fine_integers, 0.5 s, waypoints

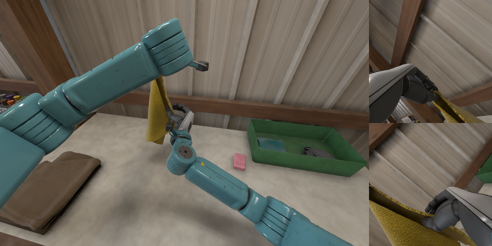R 615 29 296, 80 59 7, 59 -80 0, 14, tips 15 33 124, 21 61 125, 4 61 125. L 613 70 451, 59 25 -77, -74 -21 -64, 0, tips 14 -38 125, 23 -51 126, 4 -52 126. Base. Head -2 38. Camera 151 -3 585, 79 -3 -62, -3 -100 0
61497,2927,29620,-17772,-5855,-19155,1363,1530,3253,12446,2114,6107,12523,397,6125,12535,61297,6977,45114,-20190,14845,-4704,0,1401,-3767,12539,2264,-5129,12597,418,-5203,12603,0,0,0,-334,6641

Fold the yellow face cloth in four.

61170,2825,28297,-18097,-5966,-18910,1389,1525,3174,12409,2112,6129,12530,401,6149,12581,61330,7057,45083,-20127,14931,-4732,0,1660,-5346,11990,2076,-4199,12243,449,-4692,12349,23,74,2,-330,6640
